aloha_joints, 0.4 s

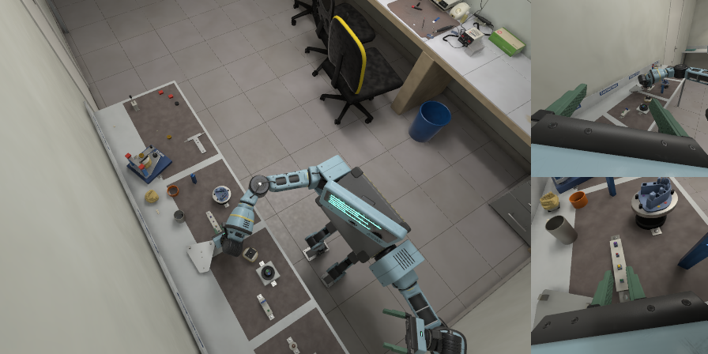R joints 124 27 -104 69 -120 112 128, 630 -355 891, -1 -74 -67, -100 2 0, 24. L joints 33 73 64 118 -51 70 -26, 346 386 1272, 67 -73 -7, -71 -62 -33, 110. Torso joints 343. Base. Camera 780 183 2513, -28 -36 -89, -84 54 4
[0.577, 1.275, 1.123, 2.066, -0.898, 1.223, -0.458, 1.00, 2.170, 0.468, -1.809, 1.199, -2.087, 1.947, 2.236, 0.22, 0.343, 0.000, 0.000, 0.000]

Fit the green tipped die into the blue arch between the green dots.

[0.577, 1.276, 1.123, 2.065, -0.898, 1.223, -0.458, 1.00, 2.200, 0.455, -1.894, 1.196, -2.022, 1.896, 2.263, 0.22, 0.343, 0.000, 0.000, 0.000]
